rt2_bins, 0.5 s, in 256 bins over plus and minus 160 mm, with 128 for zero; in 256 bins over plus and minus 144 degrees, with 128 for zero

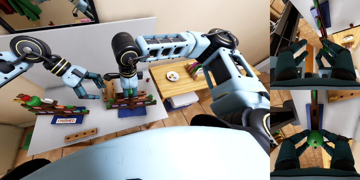R 331 -45 282, 1 -1 -100, 99 -14 1, 23, tips 19 -19 130, 19 20 130, -19 21 130, -19 -21 130. L 342 97 314, -29 -51 -81, 86 -50 1, 39, tips 19 28 131, 19 -28 131, -19 -27 131, -19 27 131. Base. Head -14 60. Camera 118 -15 659, 48 -12 -87, -24 -97 0

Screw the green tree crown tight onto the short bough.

0 130 128 128 128 128 74 235 128 128 128 128 129 129 128 129 128 128 128 129 129 97 83 126 129 142 163 128 128 128 128 128 128 128 128 128 128 128 128 128 128 128 128 128
